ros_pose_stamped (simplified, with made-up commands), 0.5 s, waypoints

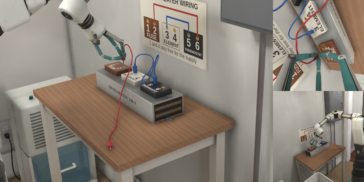R 638 148 146, 64 0 -77, -36 88 -30, 7, tips 0 -12 199, 5 3 198, -10 6 199. Camera -251 -1286 719, 51 77 -40, 82 -57 -6
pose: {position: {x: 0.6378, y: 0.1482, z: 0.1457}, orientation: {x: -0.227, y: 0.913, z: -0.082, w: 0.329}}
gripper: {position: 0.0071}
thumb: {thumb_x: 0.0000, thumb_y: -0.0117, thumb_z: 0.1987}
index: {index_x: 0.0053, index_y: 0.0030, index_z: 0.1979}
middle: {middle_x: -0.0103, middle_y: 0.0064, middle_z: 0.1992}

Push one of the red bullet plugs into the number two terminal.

pose: {position: {x: 0.6377, y: 0.1475, z: 0.1309}, orientation: {x: -0.256, y: 0.908, z: -0.087, w: 0.320}}
gripper: {position: 0.0000}
thumb: {thumb_x: 0.0000, thumb_y: -0.0027, thumb_z: 0.1957}
index: {index_x: 0.0039, index_y: 0.0028, index_z: 0.1975}
middle: {middle_x: 0.0005, middle_y: -0.0057, middle_z: 0.1934}
